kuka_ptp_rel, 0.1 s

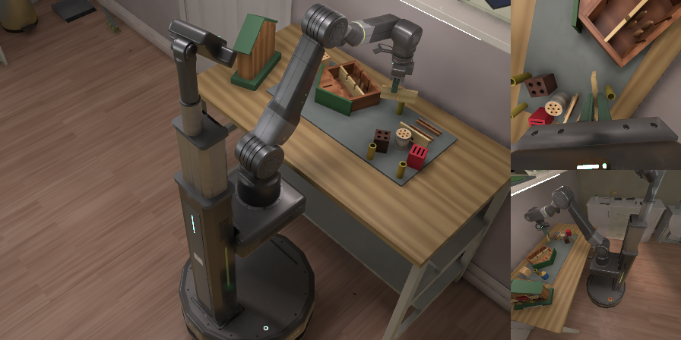R joints 1 40 65 0 74 58, 635 -80 151, 0 -1 -100, 86 51 0, 7. Torso joints 379. Base. Camera -716 -842 1387, 44 49 -75, 74 -67 0

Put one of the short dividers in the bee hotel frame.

PTP_REL {A1 -1.65, A2 -0.54, A3 0.86, A4 -0.05, A5 -0.37, A6 -2.28}
GRIP(0.0)
